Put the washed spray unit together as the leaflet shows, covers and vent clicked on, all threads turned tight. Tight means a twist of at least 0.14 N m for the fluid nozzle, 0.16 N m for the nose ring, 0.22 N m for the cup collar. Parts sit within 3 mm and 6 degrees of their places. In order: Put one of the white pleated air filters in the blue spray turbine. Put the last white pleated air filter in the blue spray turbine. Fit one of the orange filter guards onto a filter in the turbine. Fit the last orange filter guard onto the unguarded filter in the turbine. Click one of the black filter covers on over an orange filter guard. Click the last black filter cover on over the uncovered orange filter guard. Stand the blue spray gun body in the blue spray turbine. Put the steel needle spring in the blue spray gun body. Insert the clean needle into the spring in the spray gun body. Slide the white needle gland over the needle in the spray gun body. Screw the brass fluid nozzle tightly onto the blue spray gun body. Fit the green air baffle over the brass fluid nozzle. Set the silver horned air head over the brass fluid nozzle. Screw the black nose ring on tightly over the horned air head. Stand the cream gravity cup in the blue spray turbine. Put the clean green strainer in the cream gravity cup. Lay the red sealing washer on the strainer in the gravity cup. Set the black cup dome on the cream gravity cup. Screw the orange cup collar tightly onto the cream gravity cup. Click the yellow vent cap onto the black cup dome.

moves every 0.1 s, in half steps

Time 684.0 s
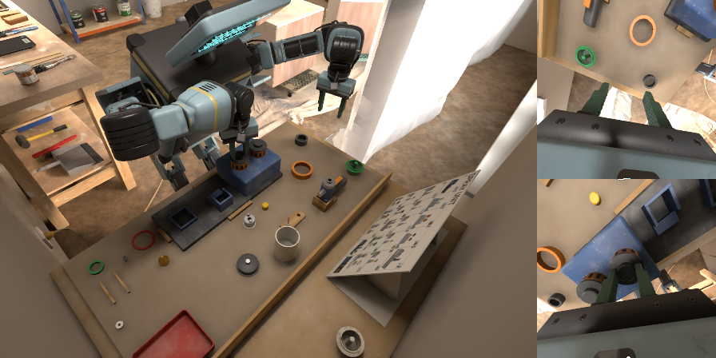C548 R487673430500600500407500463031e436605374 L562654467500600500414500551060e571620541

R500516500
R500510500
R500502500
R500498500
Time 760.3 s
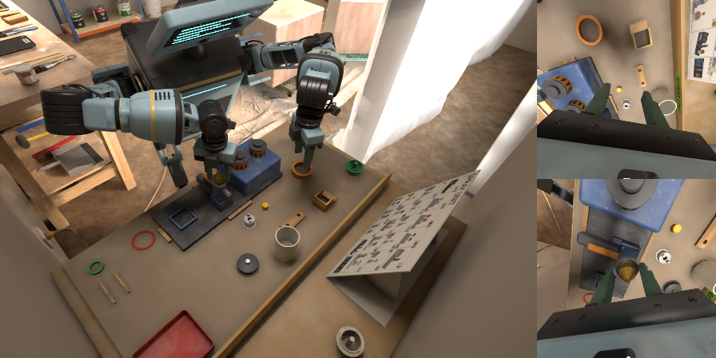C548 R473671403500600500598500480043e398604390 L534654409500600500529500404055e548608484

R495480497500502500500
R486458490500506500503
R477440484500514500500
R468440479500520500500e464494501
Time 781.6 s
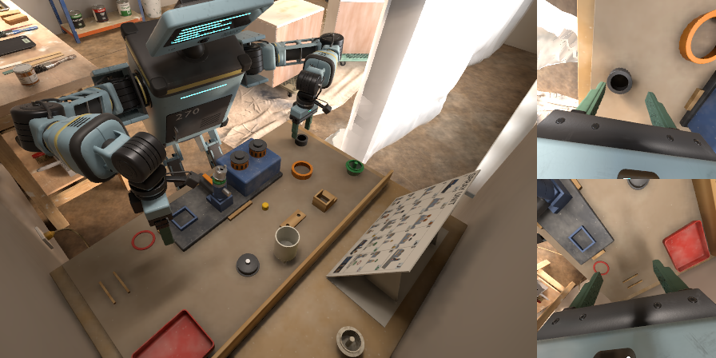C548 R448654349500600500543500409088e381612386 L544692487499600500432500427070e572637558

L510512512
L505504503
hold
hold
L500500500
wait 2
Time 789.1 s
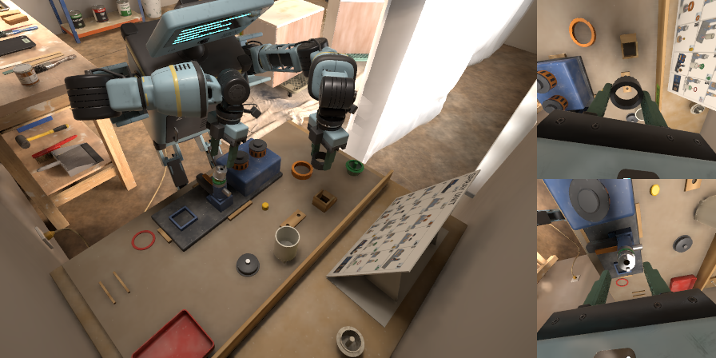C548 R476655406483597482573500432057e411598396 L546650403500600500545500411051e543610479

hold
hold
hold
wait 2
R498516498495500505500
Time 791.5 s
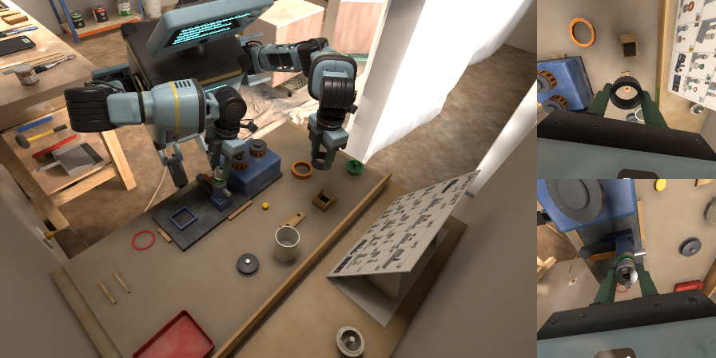C548 R474665404485598484573500431035e408604392 L546650403500600500545500411051e543610479

R495498497519502482500
R497500496519502480500
R498502498517502483500
R498502498514502487500
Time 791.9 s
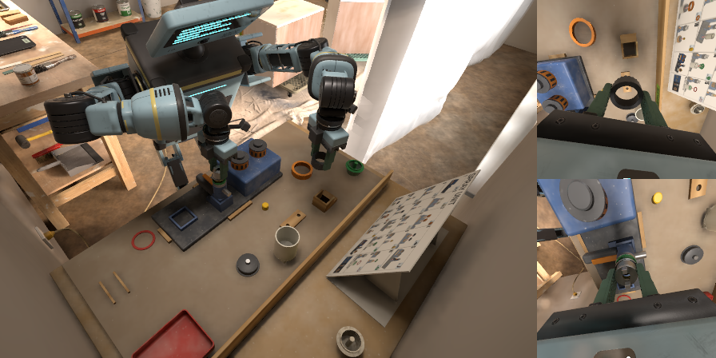C548 R473665403499600498572500430035e399608388 L546650403500600500545500411051e543610479

R500504500509500492500
R500506500
R500508500
R500506500
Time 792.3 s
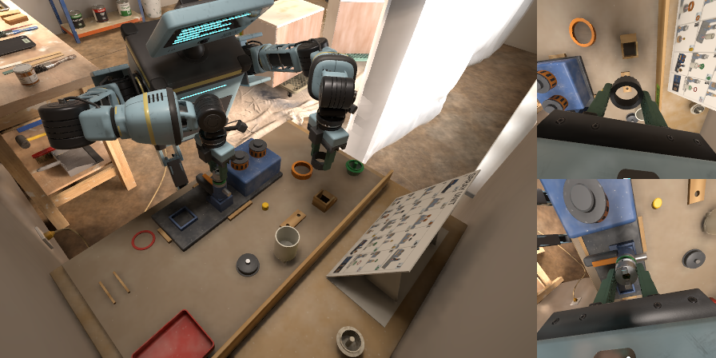C548 R473666403502600502572500430035e396610387 L546650403500600500545500411051e543610479

R500506500
R500506500
hold
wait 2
R500502500
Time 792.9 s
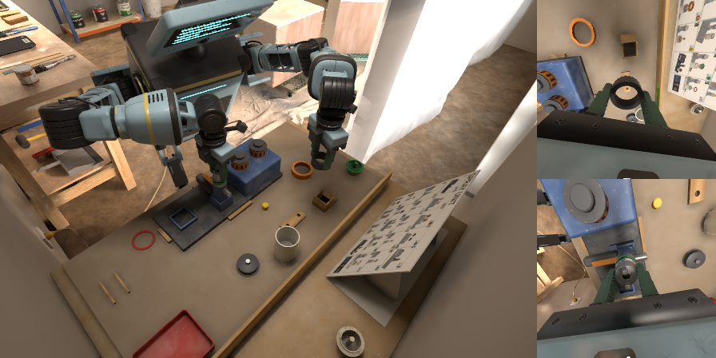C548 R473666403502600502572500430035e397610387 L546650403500600500545500411051e543610479

R500500502
R500502502
R500504502
R500508502
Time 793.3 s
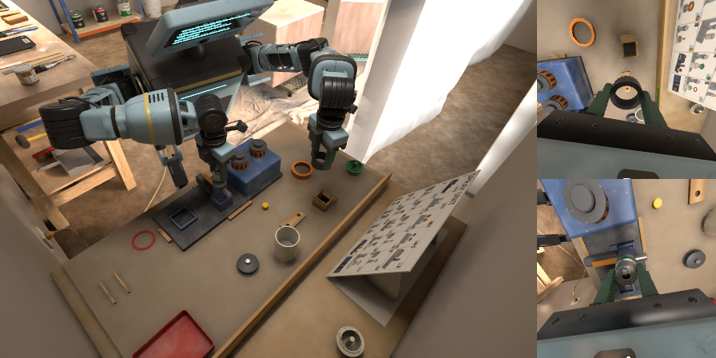C548 R473666403502600502572500430035e397610387 L546650403500600500545500411051e543610479

R500510500
hold
R500504498
hold
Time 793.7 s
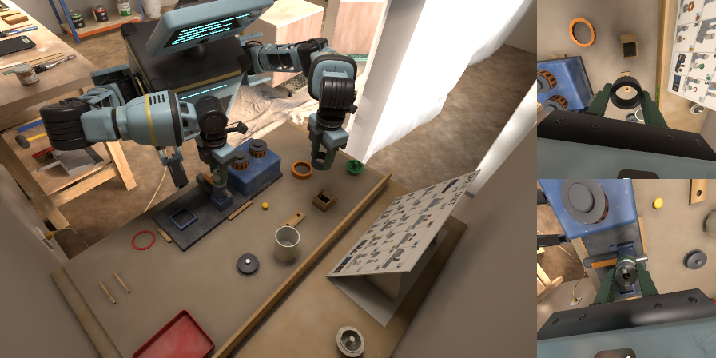C548 R473668403502600502572500430035e397611386 L546650403500600500545500411051e543610479

hold
hold
hold
hold
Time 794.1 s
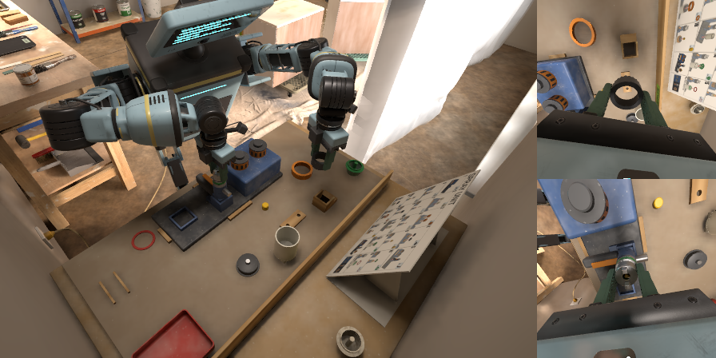C548 R473668403502600502572500430035e397611386 L546650403500600500545500411051e543610479

R500502500500500500519
hold
R500500500
hold
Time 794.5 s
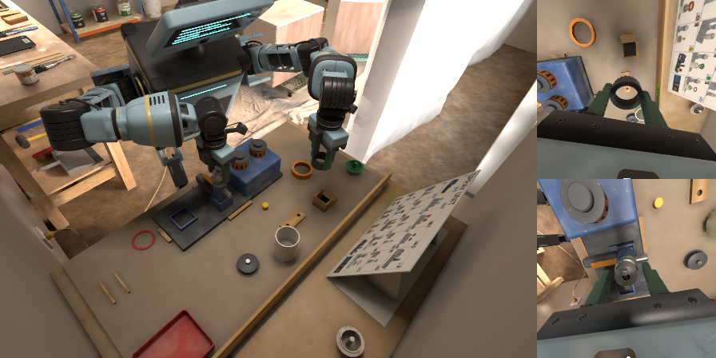C548 R473668403502600502572500430054e397611386 L546650403500600500545500411051e543610479

hold
hold
R500500500498500500489
hold
hold
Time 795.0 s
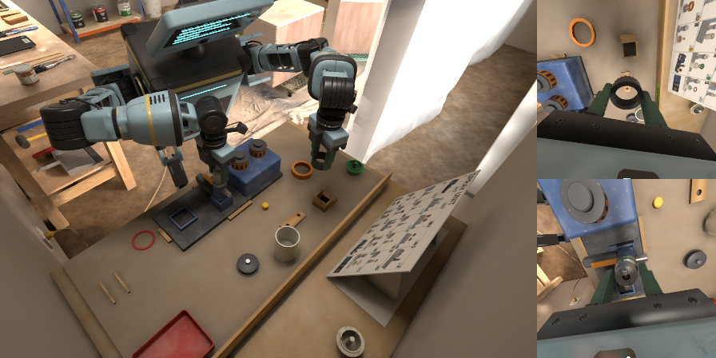C548 R473668403502600501572500430043e397611387 L546650403500600500545500411051e543610479

hold
R500500500502500500489
hold
hold
hold
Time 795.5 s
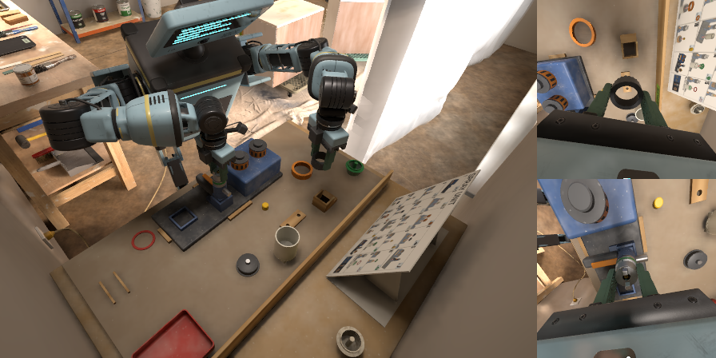C548 R473668403502600502572500430035e397611386 L546650403500600500545500411051e543610479

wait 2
R500500500500496500500
R500500502500490500500
R500500500500488500500
R500500500500490500500e500494502
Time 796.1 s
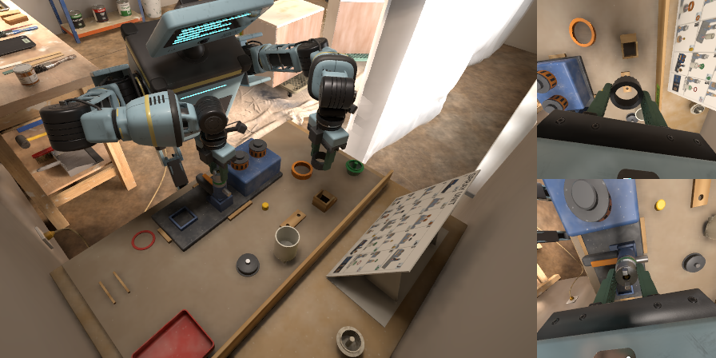C548 R473668403502600502576500434035e397611386 L546650403500600500545500411051e543610479

hold
R500500500500498500500
hold
hold
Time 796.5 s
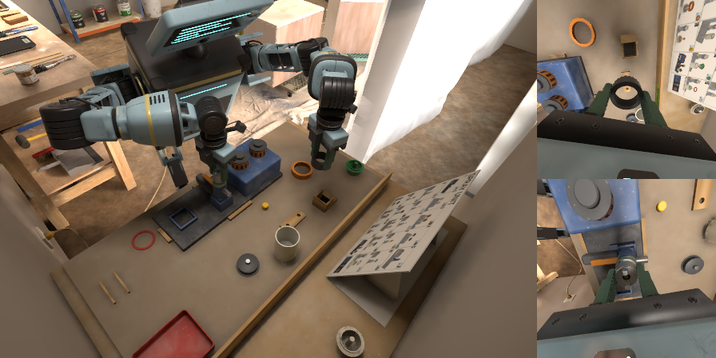C548 R473668403502600502577500436035e397610387 L546650403500600500545500411051e543610479

R500500500500500500520
hold
hold
hold
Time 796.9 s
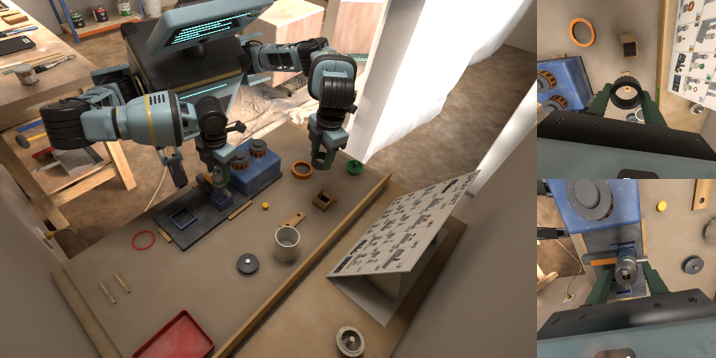C548 R473668403502600502577500436055e397610387 L546650403500600500545500411051e543610479

hold
hold
R500480500
R498458500 L496500501
R495438493498502500500 L482500501
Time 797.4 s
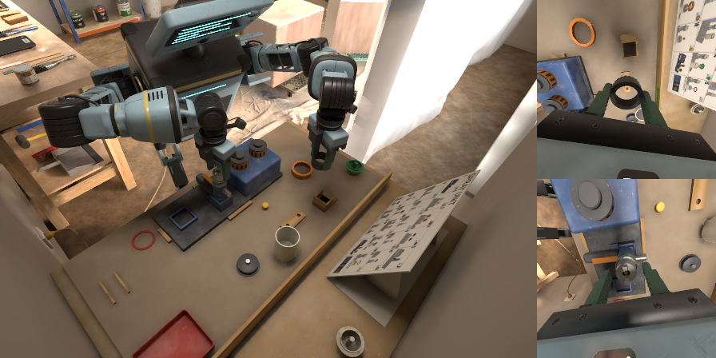C548 R473664403502600502577500436055e397609387 L546650403500600500545500411051e543610479

R490430477498504502507 L464502501
R476452447500512502500 L439502499
R463480419500520500509 L418504499
R456498406500522500500 L402504500
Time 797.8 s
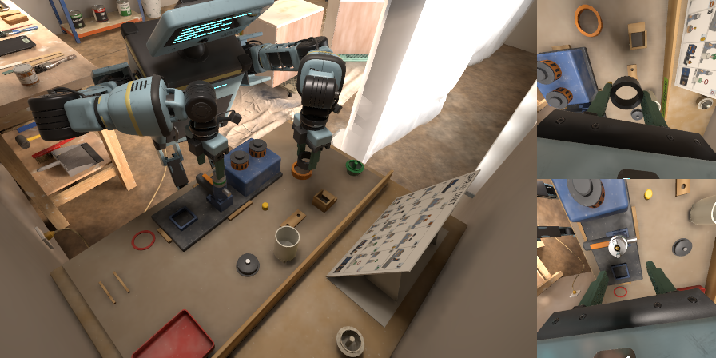C548 R468653393501600502571500430068e391607388 L534651403501600500545500411051e542609478

R456500406498522500507 L396504501e475486488
R456500406498522500500 L394504501e469484485
R456500406498522502506 L392504501
R456500404498522502500 L392504501
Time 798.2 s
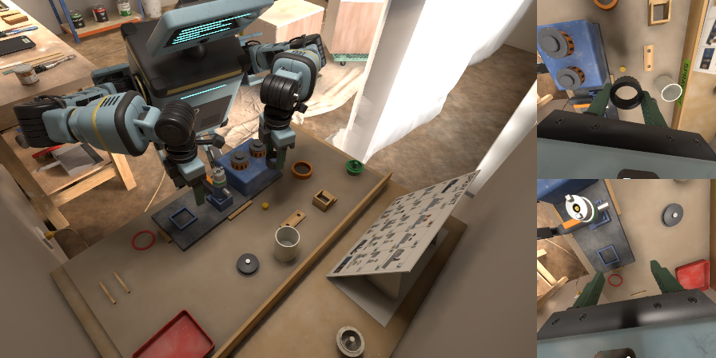C548 R459653373501600501559500419081e384610386 L511651403501600500545499411051e536606475

R458502406498522500505e484506499 L394508501
R462500415498520500500 L394506501
R469500428498518500500 L394504501
R476500447500514500500 L405504501e447492477
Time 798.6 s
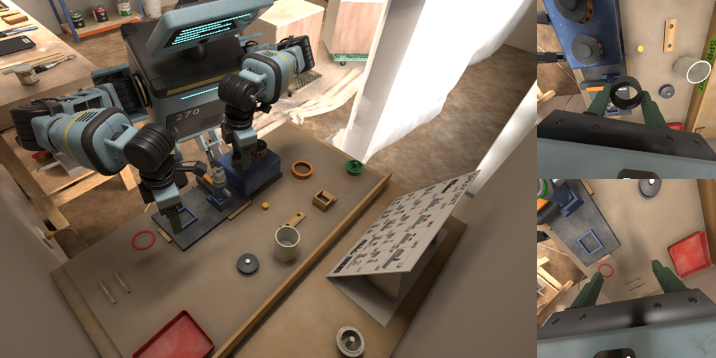C548 R450654354500600500546500411086e381612386 L487652403500600500545500411051e526605469

R483500464500508500500 L419510501e454494482
R492500481 L441512501e467500486
L464512501e480504489
L484508499e491504494
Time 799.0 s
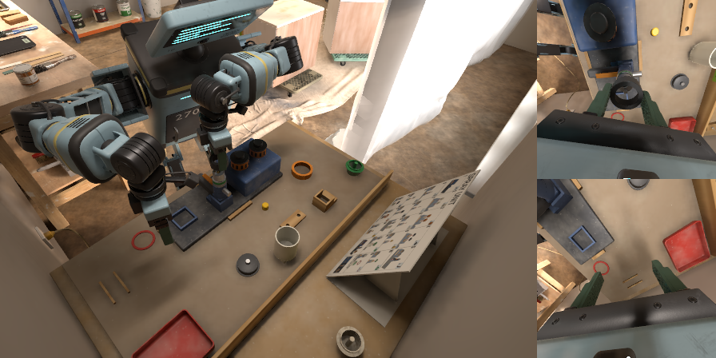C548 R448654349500600500543500410086e382612386 L474654403500600500545500411051e518604466

L494504499e495500497
hold
hold
hold
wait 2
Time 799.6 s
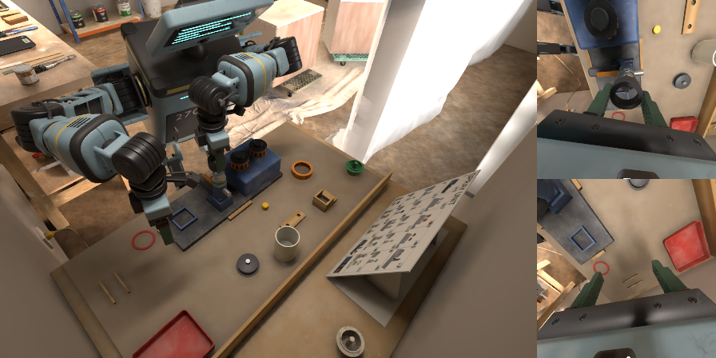C548 R448654349500600500543500410086e382612386 L473655403500600500545500411051e518604466

L500508500
L500518500
L502520500
L502520500
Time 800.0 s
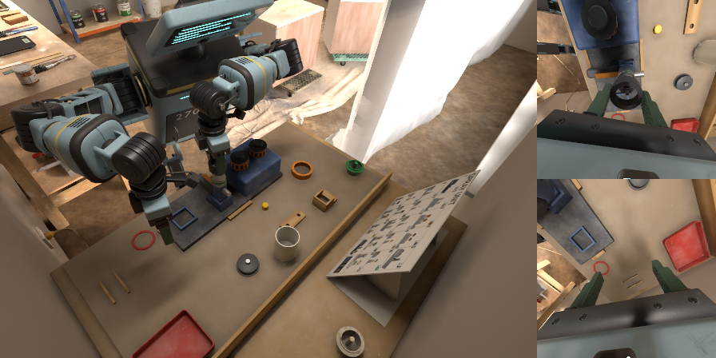C548 R448654349500600500543500410086e382612386 L473658403500600500545500411051e518606466

L500530500
L498538500
L500536500
L500530500
